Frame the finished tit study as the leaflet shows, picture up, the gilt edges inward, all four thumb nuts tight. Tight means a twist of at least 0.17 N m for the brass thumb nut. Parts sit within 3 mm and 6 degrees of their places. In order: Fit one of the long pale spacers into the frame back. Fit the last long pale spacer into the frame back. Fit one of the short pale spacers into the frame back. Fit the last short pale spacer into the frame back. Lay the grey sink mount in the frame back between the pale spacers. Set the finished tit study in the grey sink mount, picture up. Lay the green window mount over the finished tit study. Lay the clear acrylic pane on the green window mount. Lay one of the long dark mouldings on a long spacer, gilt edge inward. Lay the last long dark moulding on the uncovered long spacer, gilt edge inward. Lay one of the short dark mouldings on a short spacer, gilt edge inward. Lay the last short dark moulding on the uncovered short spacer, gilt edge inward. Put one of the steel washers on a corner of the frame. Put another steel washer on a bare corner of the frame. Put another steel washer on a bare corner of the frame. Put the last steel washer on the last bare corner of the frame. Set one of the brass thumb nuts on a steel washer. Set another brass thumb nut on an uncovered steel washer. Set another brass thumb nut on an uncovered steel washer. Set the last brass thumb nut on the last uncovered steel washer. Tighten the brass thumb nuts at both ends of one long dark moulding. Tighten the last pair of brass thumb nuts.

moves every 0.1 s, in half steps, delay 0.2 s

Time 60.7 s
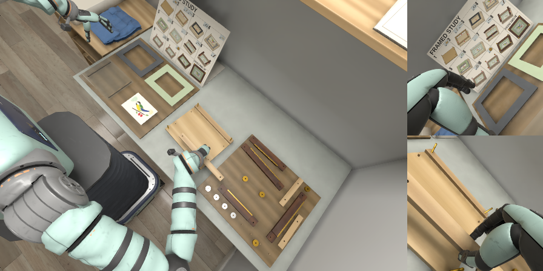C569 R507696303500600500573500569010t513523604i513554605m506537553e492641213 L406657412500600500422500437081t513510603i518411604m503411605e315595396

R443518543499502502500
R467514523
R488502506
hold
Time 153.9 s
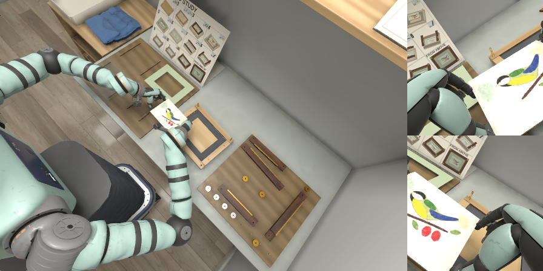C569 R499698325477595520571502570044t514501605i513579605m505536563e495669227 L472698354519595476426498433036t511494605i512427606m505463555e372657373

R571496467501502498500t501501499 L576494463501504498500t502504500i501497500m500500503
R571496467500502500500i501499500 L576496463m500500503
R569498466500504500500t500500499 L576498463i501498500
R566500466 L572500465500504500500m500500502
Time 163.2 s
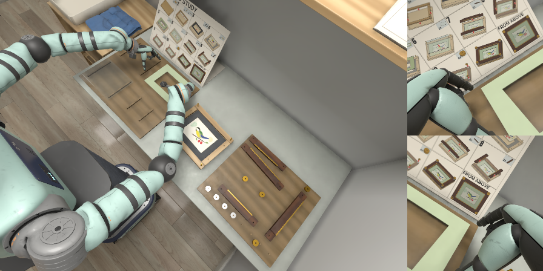C569 R495701377478595522570499572060t513490603i512588604m505536563e480661276 L452701417523595479431500427060t513510603i513412604m505464562e358649381

hold
hold
hold
hold
hold
hold
L499496497
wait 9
R498500496 L499500497
R498520496 L500522496
R497542498 L500542496e515518491
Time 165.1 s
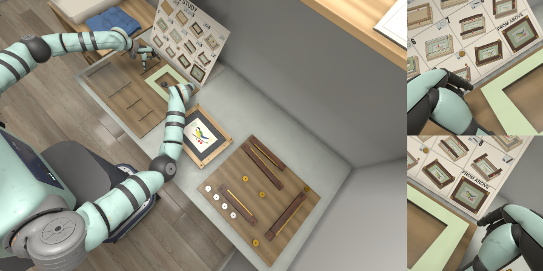C569 R495701377478595522570499572060t513490603i512588604m505536563e480661275 L452701417523595479431500427060t513510603i513412604m505464562e358649381

R497544498500500500500 L500544496e515518491
R497534498 L500534496
R497522498 L500524496
R497514498 L499514497
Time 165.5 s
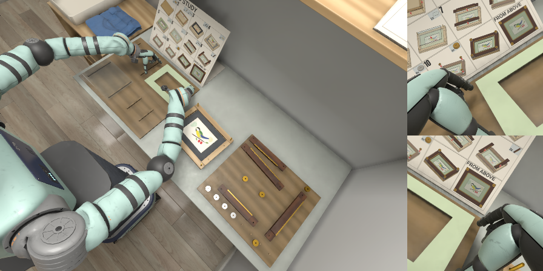C569 R495710377478595522570499572060t513490603i512588604m505536563e477663276 L453710417523595479431500427060t513510603i513412604m505464562e360653379

R497508498 L502506494
R496504500 L503504492
R494500501 L505500492
R493496503 L505496492
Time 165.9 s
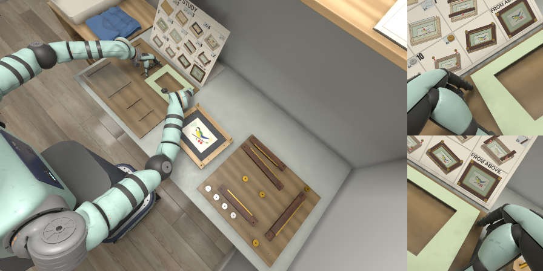C569 R494713377478595522570499572060t513490603i512588604m505536563e476664277 L453713417523595479431500427060t513510603i513412604m505464562e361654378

R494494501 L503494492
R496492500 L503492492
R496484500i501501500 L502486494
R497476498t504500501 L502476494t503500500
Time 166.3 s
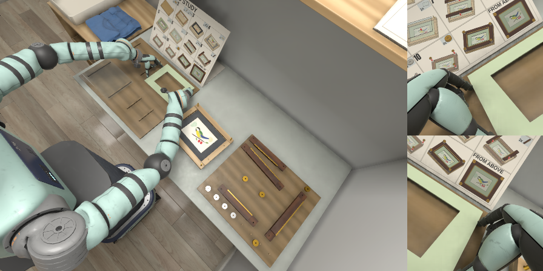C569 R493713378479595522570499572060t511490603i512588604m505536563e475663278 L454713416523595479431500427060t511510603i512411604m505464562e362654378

R497460498i502502499 L502458494
R497444498 L502444494t504501500
R497436498t505500500i503502500e516478501 L503436495i502499500
R497440498 L503438495t505500500
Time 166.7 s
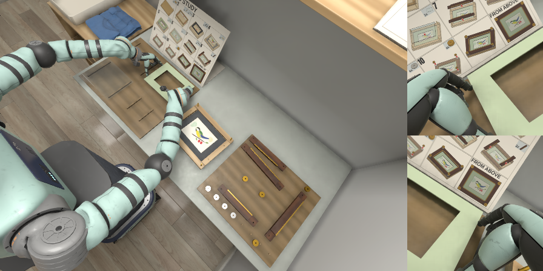C569 R493707378479595522570499572060t510489603i512588604m505536563e477662277 L454707416523595479431501427060t510510603i512411604m505464562e360651380

R497460498t505500500 L502460494
Rt505500500 L502484494t505500500
Lt506500500i502500500
Rt506500500
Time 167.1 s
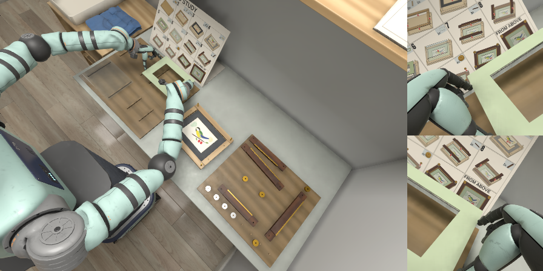C569 R493698378479595522570499572061t511490603i513590604m505536563e480659277 L454698416523595479431501427061t511510603i512411604m505464562e359647381

Lt507500500
Li503500500
R498496492t506500499 L506496487
R505496482t507500499i502500500 L512496477t507500500
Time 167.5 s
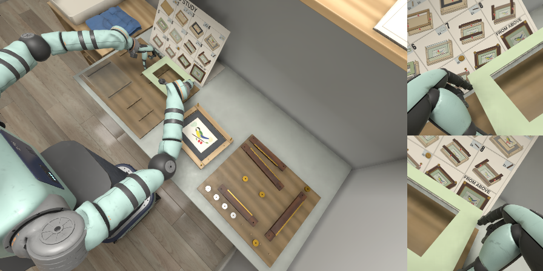C569 R493698378479595522570499572061t512490603i513590604m505536563e480659277 L454698416523595479431501427061t512510603i513411603m505464562e358647381

R514496464t508501499 L523496460
R524496444500502500500t508503500 L533496440500502500500t507499499
R532496430t505504501i502499501 L542494427
R534496427501502503500t507503501 L545494422501502498500t506498500i501501500
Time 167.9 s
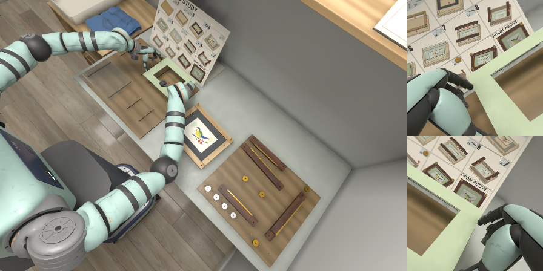C569 R497698371479595522570499571060t513490602i513590603m505536563e484663270 L457698409522595479431501428060t513510603i514411603m505464562e360648381

R533496426501502503500t505502500 L545496422t507497500
R532496428500504500500t503502500i501498500 L542496422498502499500t507497501
R532496428 L542494422t505497501i501503501e541504488
R532498428t501502500i501499500e525500435 L544494424500502500500t502497500i501505501
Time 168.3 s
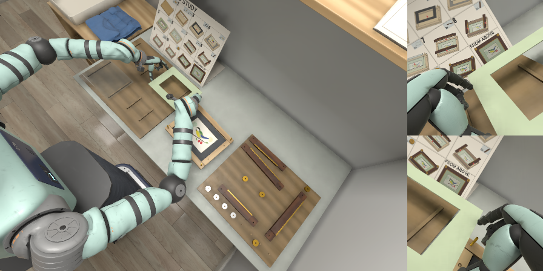C569 R504698357479595522571499570059t512492602i513590604m505536563e490667255 L465698396522595480430501429059t513510602i513411603m505464562e366650379

R534496427501502503500t505501501i501499501 L544496424500504500500t501497500i501506502
R534496427t504501501 L544496424t505497500i501507502
R532498428500502500500t506501501i502498501 L541496424498502499500t505498501i502508503
R532496428t504502500i502498500 L541496424t504498501i502509503
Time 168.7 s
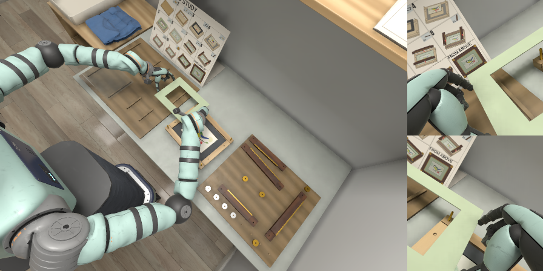C569 R512697341479595523572499569059t511492602i512590603m505536563e495667239 L474698381522595479429501430057t511508602i513413604m505464562e374651375

R532496428499502502500t506502500i502498500 L541496424500504500500t505498500i502508502
R533496429499504502500t505502500i502498500 L541496424t505497501
R533496429i502497501 L541496424t504498500i502506501
R532496430500502500500i502495502 L540496426498502499500t503498501
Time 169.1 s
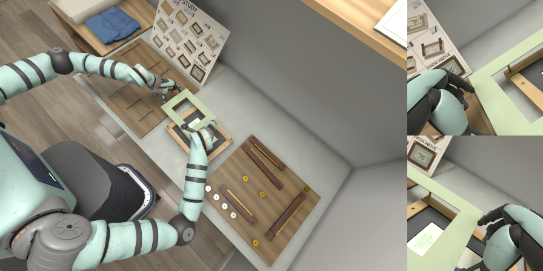C569 R520698325480595523574499568058t511492602i512588603m505536563e497666225 L483698365521595479427501431054t512508602i513420606m505464562e384653370

R529502436t504502500i502493502 L538502429499504497500t501498501
R524514444500502500500t506502500i503492502 L531514439t505498501i502503501e540504466
R515526462t505501500i503492502 L522526455500502500500t505498500e531508470
R505536482t502501500i503492502 L511534476i502502501e518516476
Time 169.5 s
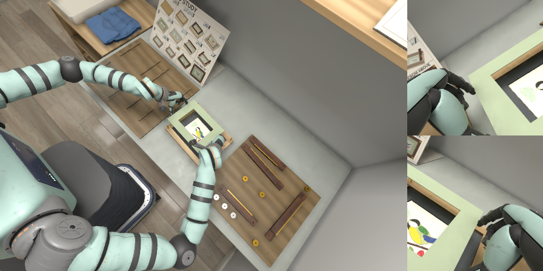C569 R529699309480595523575499566055t512493602i512585604m505536563e497663212 L492700350521595478426501432052t511508603i513421606m505464562e393655363

R498532496t505501501i503492502 L503530488t507499500i502502500
R494514501t504501501i503492502 L500514493t506498501i502501500
Rt505501501 Lt503499500i502500500
Rt503502500 Lt507499500
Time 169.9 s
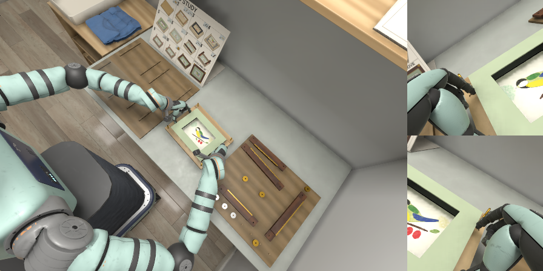C569 R531706306481595523575499566054t512492602i513581605m505536563e496666210 L494706347521595478426501433052t512507602i513421606m505464562e395657360

Rt504501500 Lt506500500
Rt501501500 L500496496i502501500
R492498505t504501500 Lt506499500
R491502506t501501500 L500500496
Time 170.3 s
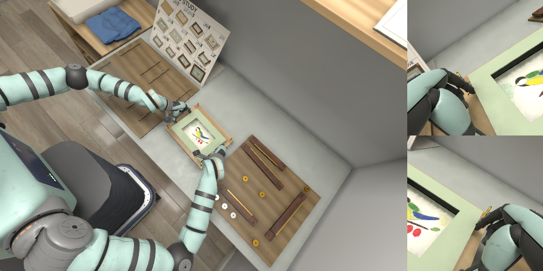C569 R530706306481595523575499566052t512493602i513578606m505536563e496666210 L494706347521595478426501433053t512507603i513420606m505464562e395657359

R491508506502498501500t505501501 L500506496
R493510507t505501500 L500510496
R493510507i503497501 L500508496498500499500
R491506506 L500504496t506500500
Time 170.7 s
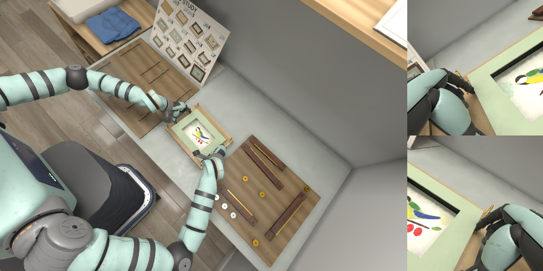C569 R530708306480595523575499566051t512493603i513578606m505536563e495667211 L494708347521595478426501433052t511506602i513420605m505464562e395658359

R492504505t503501500 L498502496i503502501
R494502501t504501501i503497501 L498500496i503503501
R497498498i503498501 L497498498
R498496496t506500500 L493496500i502503501
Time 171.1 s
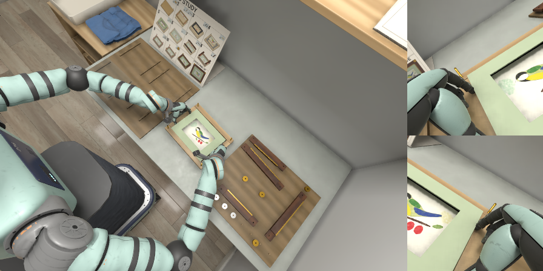C569 R530709306480595524575499566051t512493603i513578606m505536563e495667211 L494709348521595478426501433052t512507602i514420606m505464562e394659359

R500496496t504500500i502499500 L492496502
R500494496 L493494503
R500490496t502501500i501501499 L495490504i500501500
R500490496i499508498 L495490504t502499500i498492498
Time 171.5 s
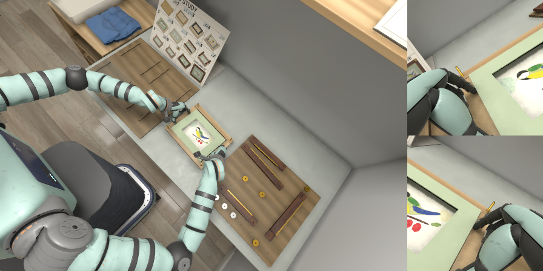C569 R531709306480595524575499566051t516493603i515577607m505536563e495667210 L493709348521595478426501433051t515507602i515422607m505464562e393659360

Rt499499501i497511498 Lt499501501i498489497
Rt498497501 Lt496503502i498490498
R497496501t496496501i498505499 Lt496503501
Lt498502500
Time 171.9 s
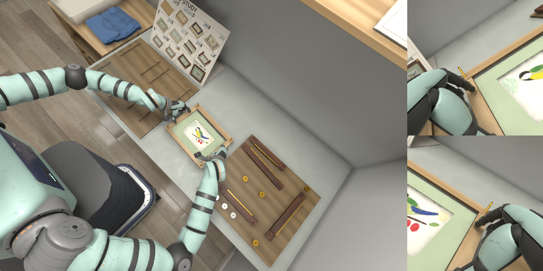C569 R531709305480595524575499566057t516492604i513587604m505536563e495666210 L492708349521595478426501433057t515508603i513413604m505464562e393659360

L497496498t499501500
R497496501
R496496502
hold
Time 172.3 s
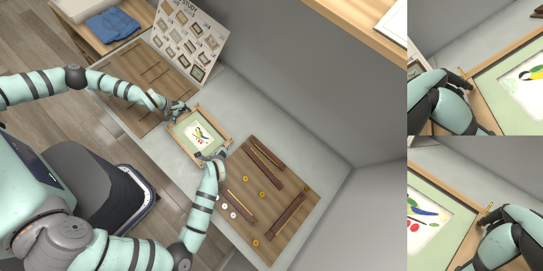C569 R531708305480595524575499566060t513490603i513588604m505536563e495666210 L492708349521595478426501433061t513511603i513411604m505464562e393659360

hold
R496496500
R496494500 L497496498501500498500
R493488500 L496492491
R484486499503500499500 L493488481502498497500
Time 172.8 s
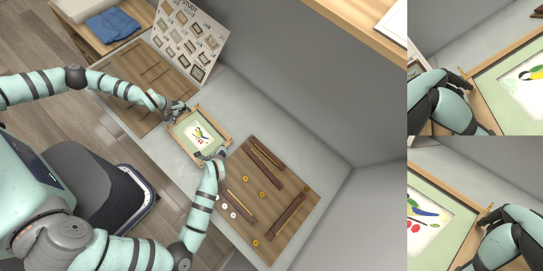C569 R531708306480595524575499566060t513490603i513588604m505536563e495666210 L492708348522595478426501433061t513511603i513411604m505464562e393659360

R467488496505502496500 L490490467504498493500
R454494494505504492500 L488494455505498492500
R447496495505504492500 L487498449506496494500
R448498496506502494500 L488500455506496494500e504514483
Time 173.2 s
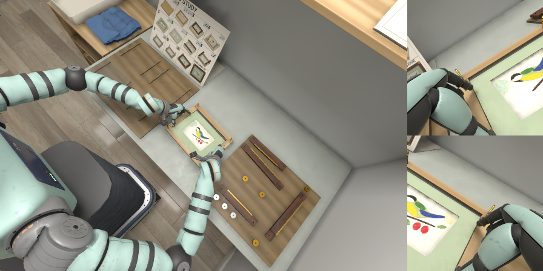C569 R525707305483595527576495565060t513490603i513588604m505536563e493668207 L491707342526595481427506432061t513511603i513411604m505464562e392661359

R464502496505500496500 L493502470503498495500
R479504499 L495504485
R493504503 L499504497501500498500
R501502506 L504502505
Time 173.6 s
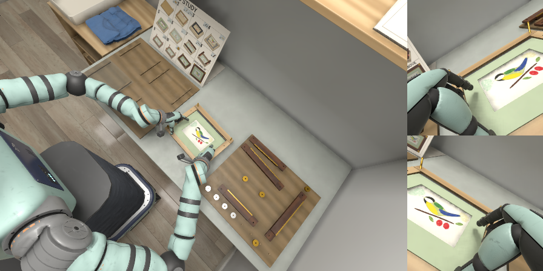C569 R518708304487595530576490564060t513490603i513588604m505536563e489671204 L490708335529594484429510431061t513511603i513411604m505464562e392664357

R506500506 L506500506500500500500
R507498504 L506496506
R506496506 L506496506
R506496506501502498500 L506496506
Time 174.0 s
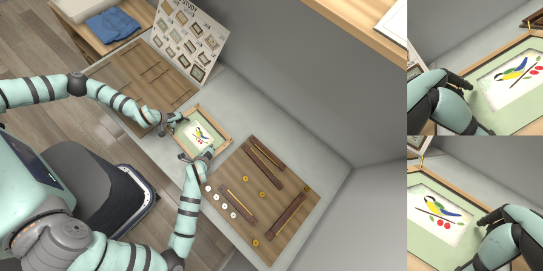C569 R519708306486595530576491564060t513490603i513588604m505536563e490672205 L492709336529594484429510431061t513511603i513411604m505464562e393664356

R503496507 L501496506
R498496506 L498496506
R497496505
R498496503 L498498503
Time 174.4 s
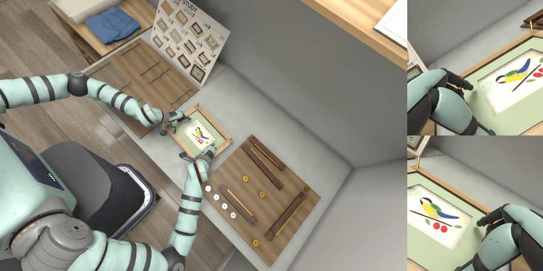C569 R520708307487594530577490564060t513490603i513588604m505536563e490672206 L493708338529594484429510431061t513511603i513411604m505464562e393663356

R499496502 L500498504
R500496500 L501496503
R502496501 L500496500
L500496500
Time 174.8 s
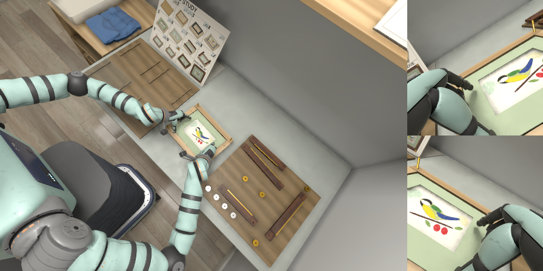C569 R521708307487594530576490564060t513490603i513588604m505536563e490672207 L493709338529594484429510431061t513511603i513411604m505464562e394663356

hold
L498496499
R497492498 L497492498
R495488497 L495488497
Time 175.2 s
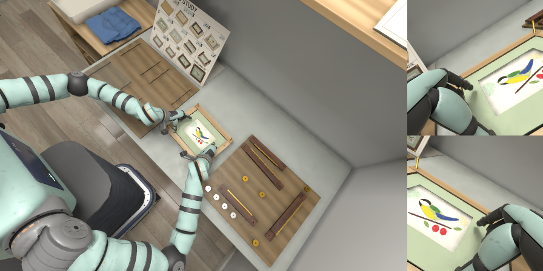C569 R521708308487594530576490564060t513490603i513588604m505536563e490672207 L494709338529594484429510431061t513511603i513411604m505464562e394663356

hold
L496494500
R497496501
hold
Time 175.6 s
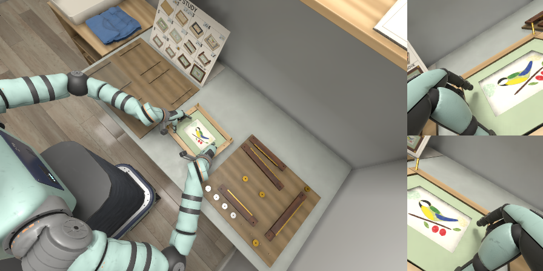C569 R521707307487594530577490564060t513490603i513588604m505536563e490671207 L493707338529594484429510431061t513511603i513411604m505464562e394663356

hold
hold
L496498502
hold
hold
L496496500
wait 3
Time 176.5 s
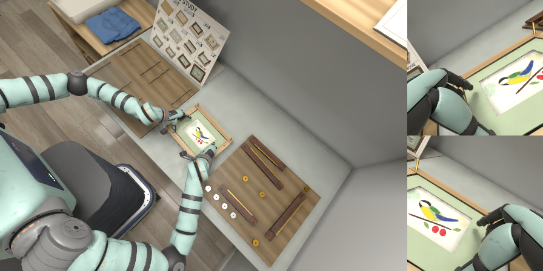C569 R521707307487594530577490564060t513490603i513588604m505536563e490671207 L493707338529594484429510431061t513511603i513411604m505464562e393663356

hold
R498464499
R495434497498498499500
R485424483492492495500 L497496501
R474424467484486492500
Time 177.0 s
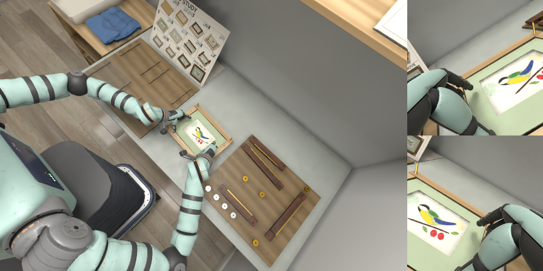C569 R521700307487595530576490564060t513490603i513588604m505536563e492668206 L493707338529594484429510431061t513511603i513411604m505464562e393663356

R463430453479480489500
R456434442474476486500
R452438437470474483500
R455442441472474485500
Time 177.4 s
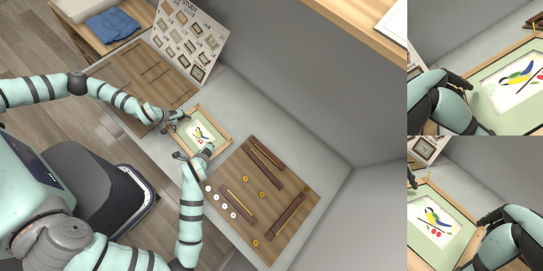C569 R513684295495599511564495577060t513490603i513588604m505536563e497654199 L493707338529594484429510431061t513511603i513411604m505464562e393663356

R471464463482484491500
R488486485492494497500
R497496498
hold
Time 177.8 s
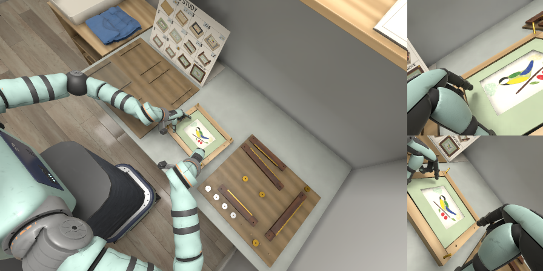C569 R508678288500600501556499583060t513490603i513588604m505536563e499643195 L493707338529594484429510431061t513511603i513411604m505464562e393663356

hold
L495490482501500506500
L492486464502500511500
L492488450505500515500
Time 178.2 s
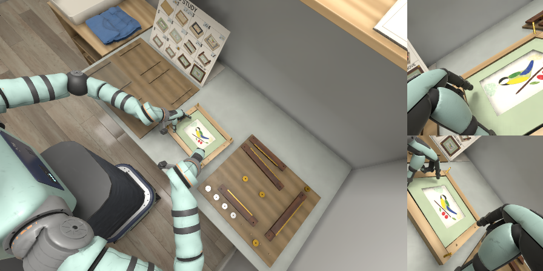C569 R508678288500600500556500583060t513490603i513588604m505536563e499643195 L493707337527595485428509431061t513511603i513411604m505464562e394663356

L491492440505500518500e534492469
L490496434506500520500e538490463
L488496433506500520500e538492455
L488496433505500522500e537494450
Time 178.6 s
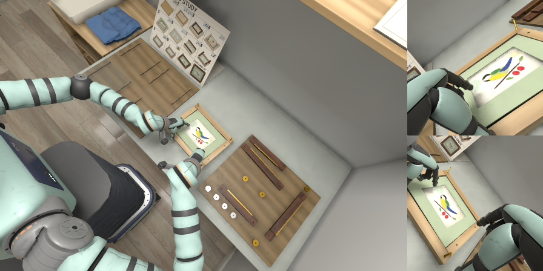C569 R508678288500600500556500583060t513490603i513588604m505536563e499643195 L491706325515598488428503431061t513511603i513411604m505464562e401661349

L488496433505500522500e538492448
L490496434506500520500e541476450
L491498440504500519500e542462456
L493500462502500511500e529468473
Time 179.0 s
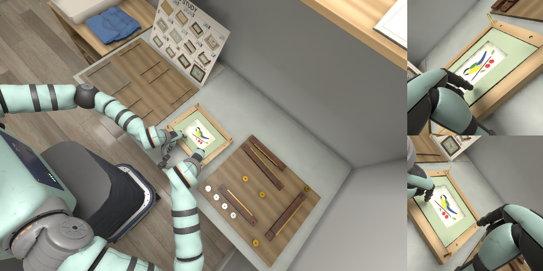C569 R508678288500600500556500583060t513490603i513588604m505536563e499643195 L488706308497600493428493431061t513511603i513411604m505464562e409659339

L495504485e514482490
L497506498e507488497
L496506502e507490500
L499502502e507488500
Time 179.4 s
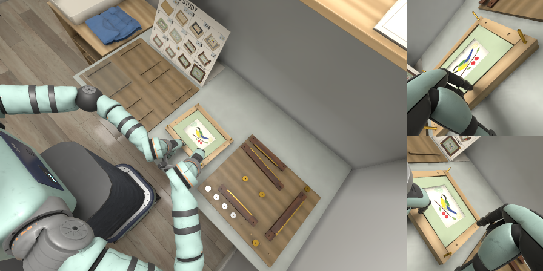C569 R508678288500600500556500583060t513490603i513588604m505536563e499643195 L488708305494600494428491431061t513511603i513411604m505464562e412654336

L503498502e508486498
L503496502e508486495
L502498504e507486497
L500496504500500500500e506486499
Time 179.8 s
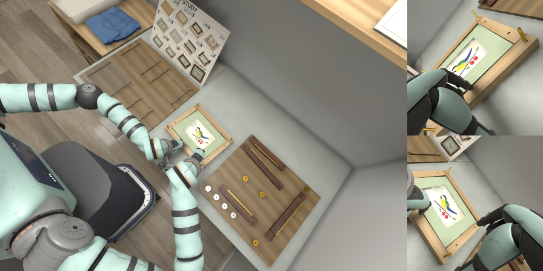C569 R508678288500600500556500583060t513490603i513588604m505536563e499643195 L489708305494600494428491431061t513511603i513411604m505464562e414651336

Le506488502
L496496502
L497496505e506486502
L498496503e506482499
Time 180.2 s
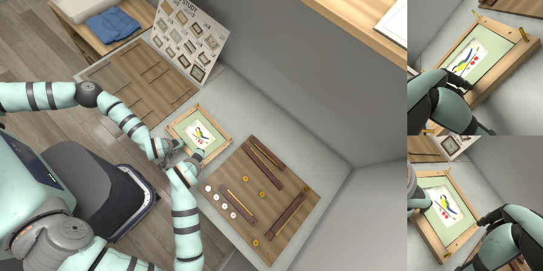C569 R508678288500600500556500583060t513490603i513588604m505536563e499643195 L489708306494600494428491431061t513511603i513411604m505464562e415649337

L500496500e506486494
hold
L498496499
R497496501 L497492501
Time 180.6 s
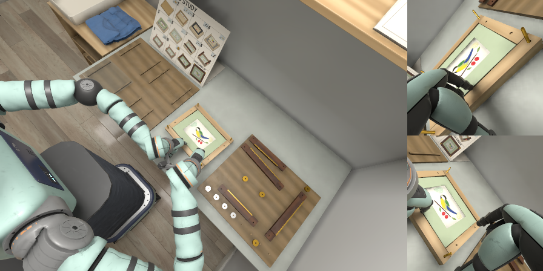C569 R508678288500600500556500583060t513490603i513588604m505536563e499643195 L489708306494600494428491431061t513511603i513411604m505464562e415645337

L496490500e506486499
L495490497e507478500
L496490500e506482499
L496492500e504492498
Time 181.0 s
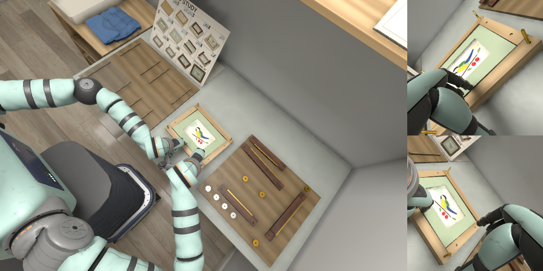C569 R508678288500600500556500583060t513490603i513588604m505536563e499643195 L489707306494600494428491431061t513511603i513411604m505464562e416643337

hold
hold
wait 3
L493494496
L489494491
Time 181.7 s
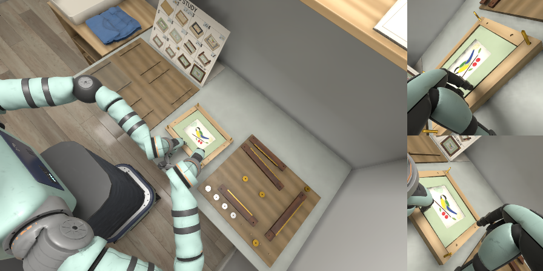C569 R508678288500600500556500583060t513490603i513588604m505536563e499643195 L489707306494600494428491431061t513511603i513411604m505464562e416641337

L492498495
L495504497
L497506501
L499504502
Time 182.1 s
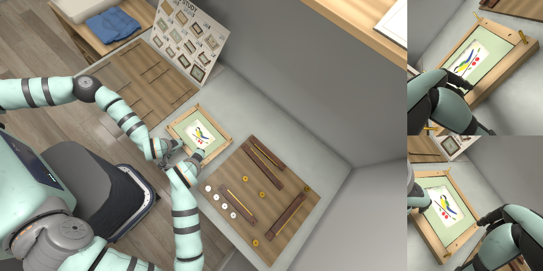C569 R508678288500600500556500583060t513490603i513588604m505536563e499643195 L488707305494600494428491431061t513511603i513411604m505464562e416642337

L498500503
L500498504
L501498506
L500496504
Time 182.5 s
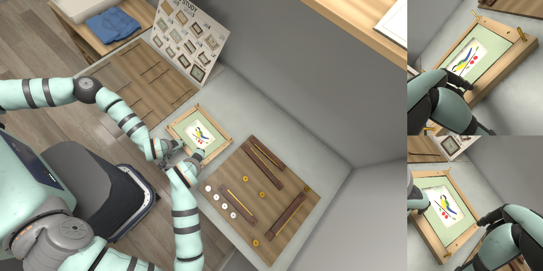C569 R508678288500600500556500583060t513490603i513588604m505536563e499643195 L488708306494600494428491431061t513511603i513411604m505464562e416642337

L499496502
L500496500
L501496498
L501496498
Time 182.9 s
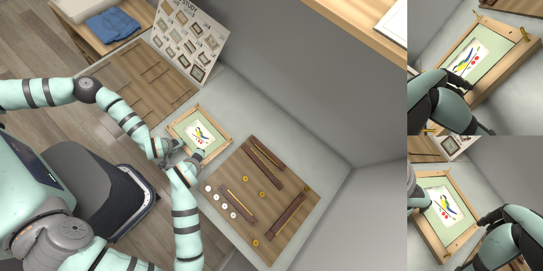C569 R508678288500600500556500583060t513490603i513588604m505536563e499643195 L489708306494600494428491431061t513511603i513411604m505464562e416642337

L500496500
L498496503
hold
hold
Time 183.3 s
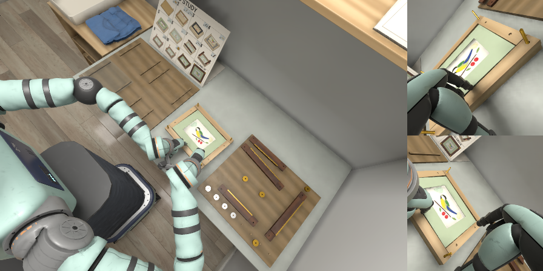C569 R508678288500600500556500583060t513490603i513588604m505536563e499643195 L489708306494600494428491431061t513511603i513411604m505464562e416642336

L496494500
L496492500
L497490498
L497490498
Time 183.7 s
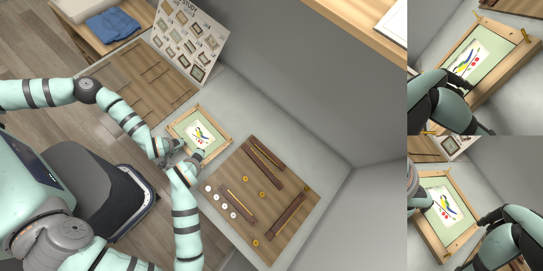C569 R508678288500600500556500583060t513490603i513588604m505536563e499643195 L489708306494600494428491431061t513511603i513411604m505464562e416642337

hold
hold
hold
hold
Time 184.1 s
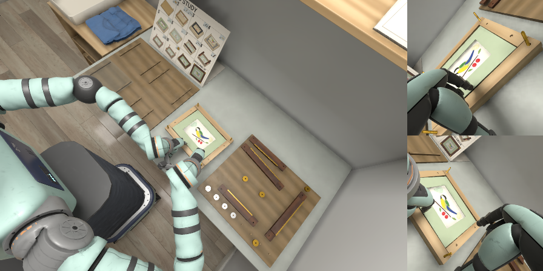C569 R508678288500600500556500583060t513490603i513588604m505536563e499643195 L489707306494600494428491431061t513511603i513411604m505464562e416642337

hold
L490494496
L486494491
L490500494
L495504497
L498504499
